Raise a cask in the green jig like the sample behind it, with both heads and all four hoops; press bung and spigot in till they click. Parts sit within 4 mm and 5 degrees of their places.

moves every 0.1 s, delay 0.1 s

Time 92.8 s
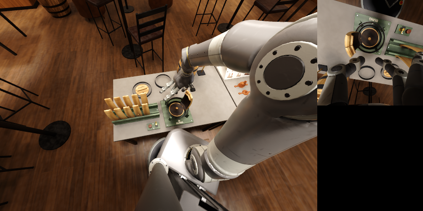C565 R534652345500600500404500471028t500473675i530622659m500525678r470625657e546521268

R458500488500535500500
R458501487500534501500
R458501487500535501500i500505496
R459501487500535501500
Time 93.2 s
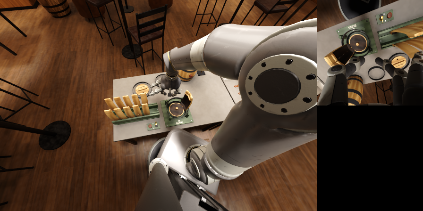C565 R516652339501600500403501524028t500473675i530621660m500525678r470625657e541521266

R458501487500535501500i500503497e484501499
R458501487500535501500
R457501487500535501500
R458502487499535501500
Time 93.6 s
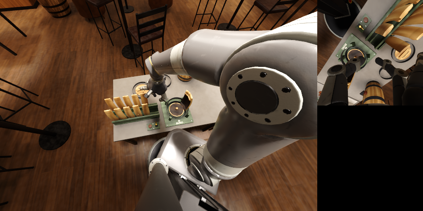C565 R497653333500600500429500570028t500473675i530625657m500525678r470625657e534522266

R460505488500533501500
R464511489500530500500
R475517492500521500500
R488521496500511501500t500502500m500497500
